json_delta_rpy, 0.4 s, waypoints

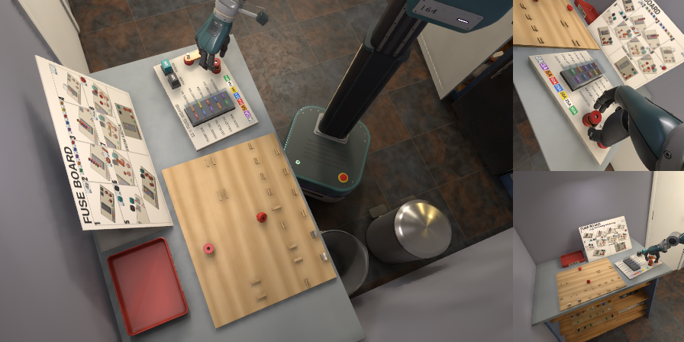R 182 -484 62, -1 0 -100, 95 -32 -1, 38, tips 14 20 124, 24 73 125, 7 74 126, -10 41 66, -22 39 59. Base. Camera 796 -244 1045, -32 -2 -95, -31 95 8

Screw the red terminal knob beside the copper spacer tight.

{"arm": {"position": {"x": 1.9, "y": 0.8, "z": 0.9}, "rotation": {"roll": 0.2, "pitch": -1.2, "yaw": 35.0}, "grip": 0.39, "thumb": {"thumb_x": 0.1, "thumb_y": -0.1, "thumb_z": 0.0}, "index": {"index_x": -0.1, "index_y": -0.6, "index_z": 0.0}, "middle": {"middle_x": 0.0, "middle_y": 0.1, "middle_z": 0.0}, "ring": {"ring_x": 0.0, "ring_y": -0.8, "ring_z": -0.2}, "little": {"little_x": 0.5, "little_y": 0.2, "little_z": -0.3}}, "base": {"forward": 0.1, "left": 0.0, "turn_left": 0.0}}
